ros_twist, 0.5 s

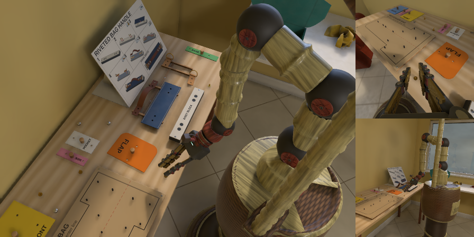R 349 207 72, 27 65 -71, 93 -38 0, 24. Base. Camera -32 624 1172, 38 -45 -81, -69 -72 7

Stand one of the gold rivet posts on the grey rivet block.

twist: {linear: {x: -0.001, y: -0.004, z: -0.036}, angular: {x: 0.00, y: 0.00, z: -0.01}}
gripper: {position: 0.024}
cmd_vel: {linear: {x: 0.000, y: 0.000}, angular: {z: 0.000}}
